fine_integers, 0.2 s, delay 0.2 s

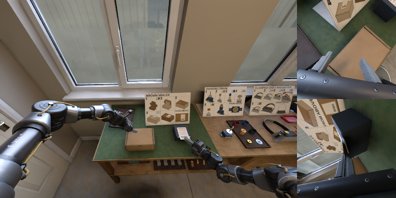R 535 -299 86, 81 54 -22, -26 0 -97, 0. L 609 103 145, 25 -43 -87, -86 -51 0, 76. Base. Camera 135 -2 833, 76 -2 -65, -2 -100 0
53522,-29859,8601,-15450,9796,-5995,16,60939,10299,14534,24400,-13872,6538,7563,0,0,0

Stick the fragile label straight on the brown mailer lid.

53137,-29858,8886,-15446,9799,-5996,0,60943,10294,14522,24399,-13873,6536,3563,2,0,2
